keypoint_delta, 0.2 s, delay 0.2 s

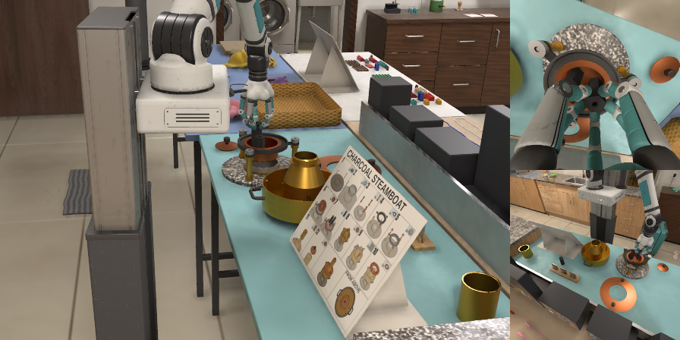R 19 686 1991, 0 100 0, 44 0 90, 27, tips 0 -22 146, 20 -7 146, 13 17 146, -13 17 147, -21 -7 146. Base. Camera 847, 1 39 92, 100 -2 0

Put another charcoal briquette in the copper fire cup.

R503508501507500513494500486t500510495i487502494m495491496r506490495l513501494 B500500500
